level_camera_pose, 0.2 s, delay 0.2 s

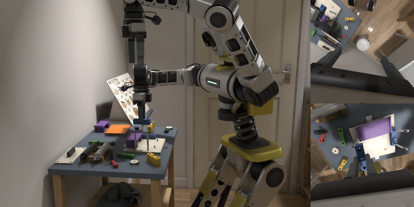R -68 354 1329, 0 100 0, 21 0 98, 19. L -66 78 1041, 0 100 0, 30 0 -95, 110. Base. Camera 511, -1 21 98, 100 2 0
R483589582500600500521500598019 L483520510500600500530500405110 B500500500

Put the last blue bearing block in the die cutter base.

R483589582500600500521500598000 L484520510500600500530500405110 B500500532
